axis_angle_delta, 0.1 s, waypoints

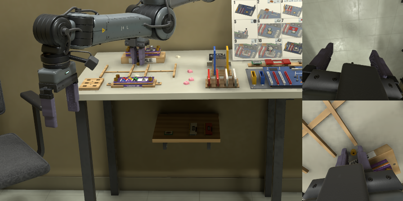R 378 -324 18, 0 0 -100, 99 -11 0, 26. L 166 627 169, 0 0 -100, 0 -100 0, 94. Base. Camera -470 1595 616, 36 -87 -35, -93 -37 -5

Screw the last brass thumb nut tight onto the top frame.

right position: 0.0 0.0 0.1; rotation: -0.35 -0.71 0.61 0.4; gripper: 0.6
left position: 0.0 0.0 0.1
base: 0.0 0.0 0.0
